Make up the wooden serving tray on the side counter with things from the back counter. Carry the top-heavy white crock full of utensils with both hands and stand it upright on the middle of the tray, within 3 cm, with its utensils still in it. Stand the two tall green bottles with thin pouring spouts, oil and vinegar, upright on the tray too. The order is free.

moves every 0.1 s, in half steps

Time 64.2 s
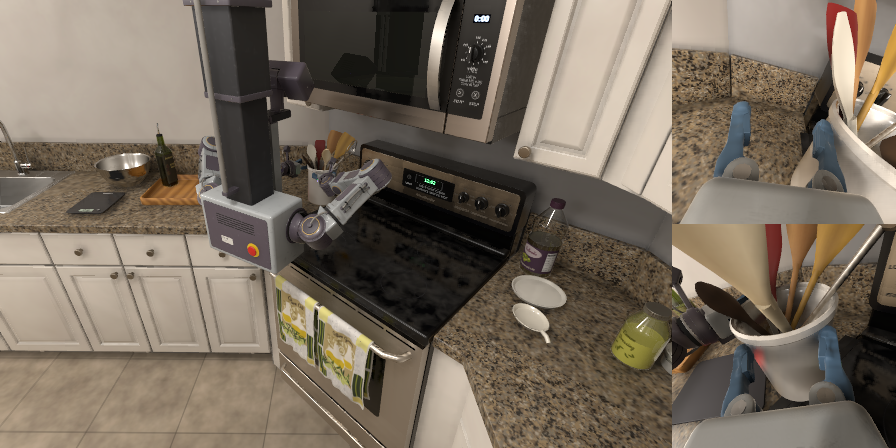C530 R484649620480514597598501520072e534610521 L464649654566506575575501434069e376619605

B497553587
B497552585
B497551583
B497549580
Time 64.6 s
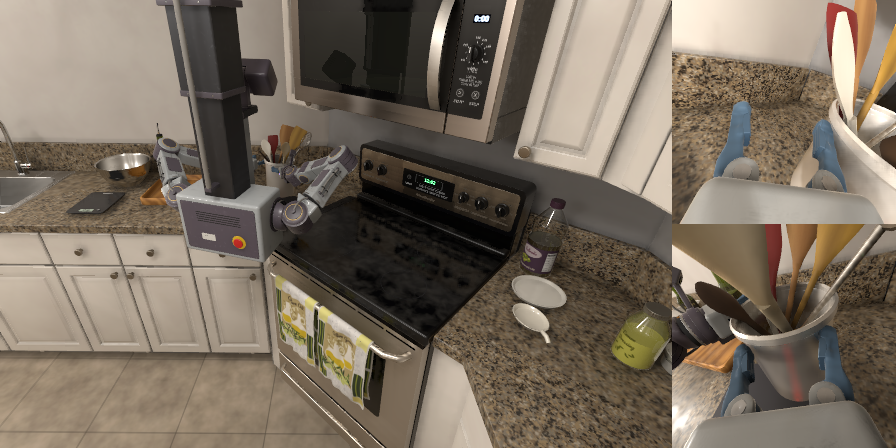C530 R437649637457514589590501543072e509610554 L408649665546506589589501454069e335619597

B498546577
B498544573
B498542569
B499539564
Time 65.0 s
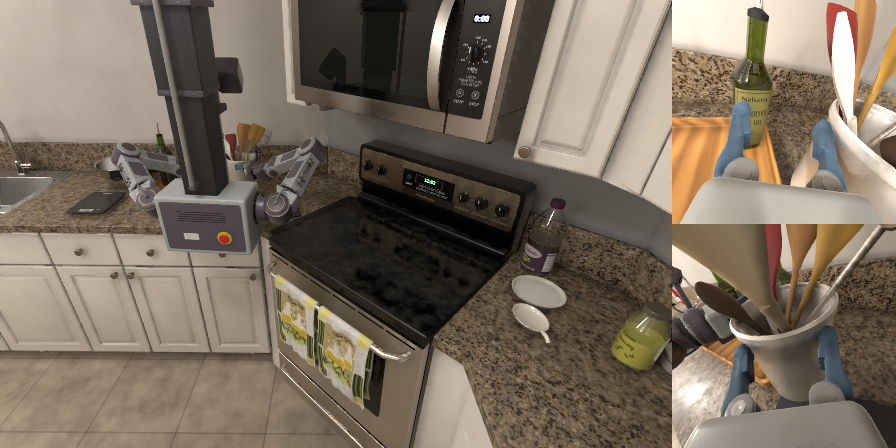C530 R394649643440514579579501561072e481610577 L361649664527506596596501473069e303619582

B499536559
B499532554
B499529548
B500525542
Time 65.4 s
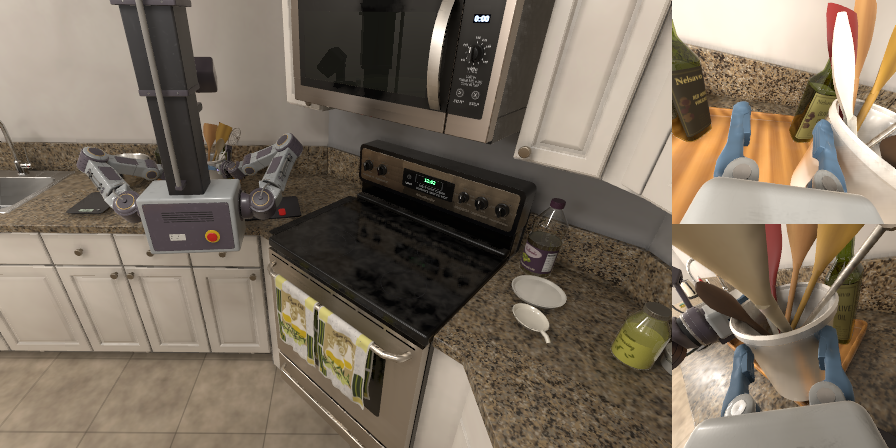C530 R363649641429514569569501572072e458610590 L327649657512506599599501488069e281619566

B500522535
B500518529
B500514523
B500509516
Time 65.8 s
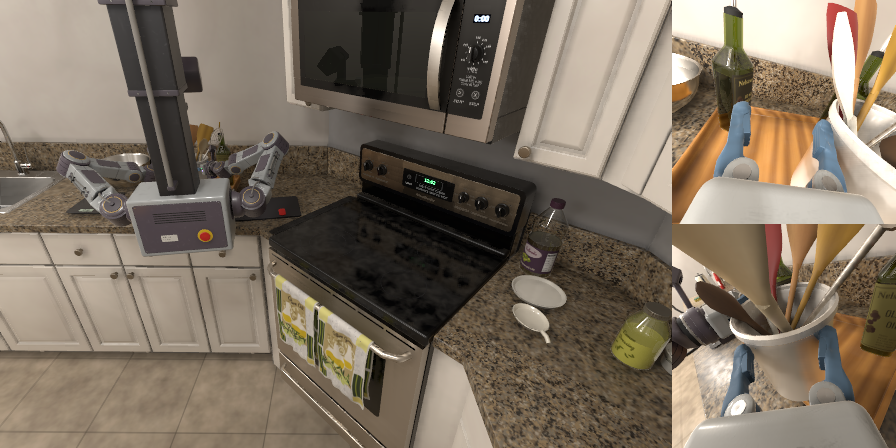C530 R347649638423514563563501577072e444610596 L309649652504506600600501496069e270619556

B500505509
hold
hold
hold
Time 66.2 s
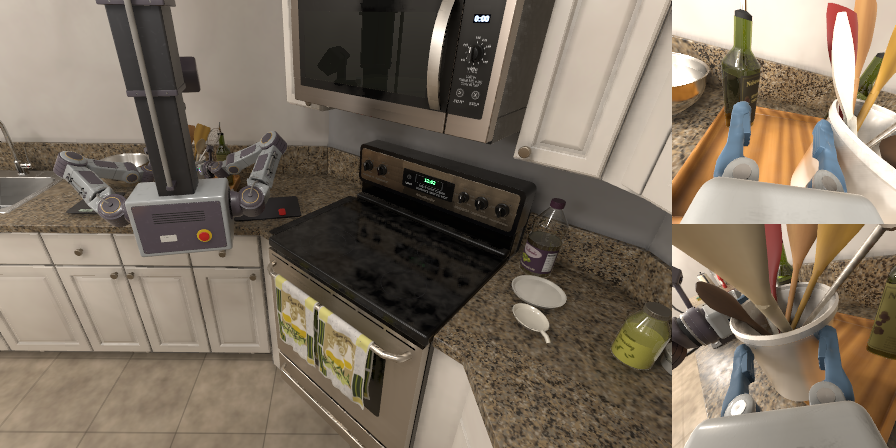C530 R346649638423514562563501578072e442610596 L308649651503506600600501497069e268618554

hold
hold
R494500511500500500500 L494500511500500500500
R489500521 L489500521
R480500538 L480500538
